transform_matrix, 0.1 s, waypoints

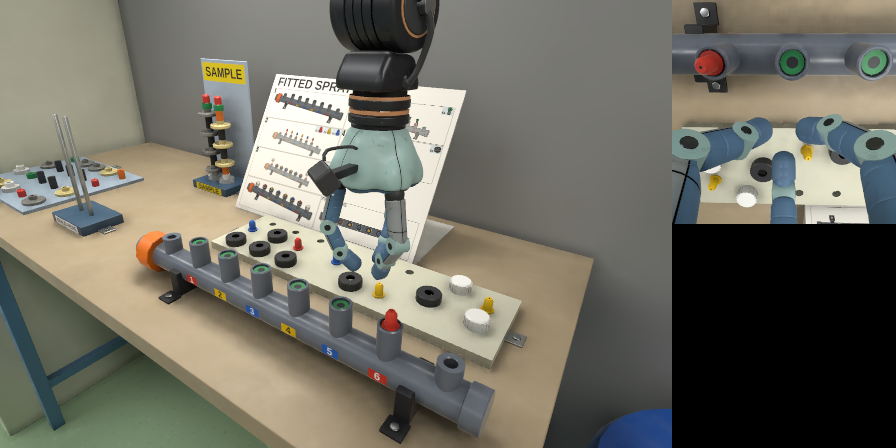R 464 -92 120, -5 -3 -100, 50 87 -5, 20, tips 0 -18 146, 16 9 146, -16 9 147. Base. Camera 118 -289 353, 73 52 -43, 58 -81 1
matrix: -0.865 0.499 -0.047 0.464 0.501 0.865 -0.027 -0.092 0.027 -0.047 -0.999 0.120; gripper: 0.020; thumb: 0.000 -0.018 0.146; index: 0.016 0.009 0.146; middle: -0.016 0.009 0.147
base: 0.000 0.000 0.000

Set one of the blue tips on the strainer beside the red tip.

matrix: -0.866 0.499 -0.045 0.498 0.500 0.866 -0.024 -0.054 0.027 -0.043 -0.999 0.103; gripper: 0.021; thumb: 0.000 -0.017 0.146
